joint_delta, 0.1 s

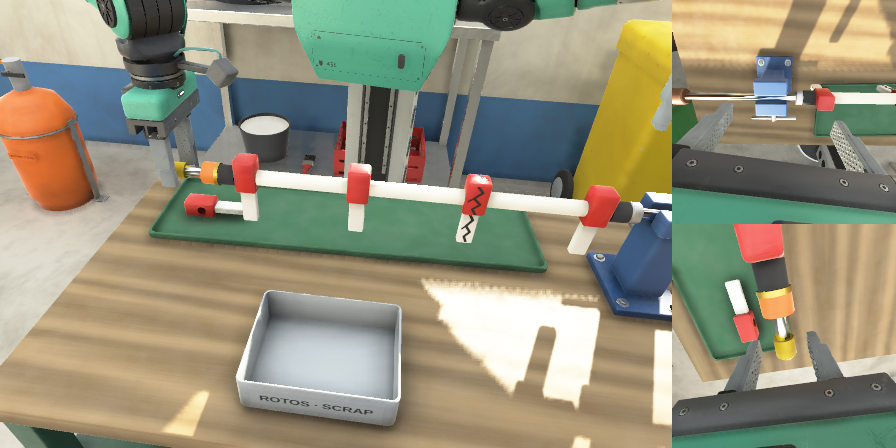R joints 106 37 -106 101 -79 81 -38, 589 -160 134, 1 0 -100, 99 17 1, 50. L joints 140 71 -125 102 107 -99 28, 507 474 264, 0 0 -100, 0 -100 0, 110. Torso joints 547. Camera 1035 193 454, -76 -21 -62, -29 96 3

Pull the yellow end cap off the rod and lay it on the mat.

R500499500498501501499460
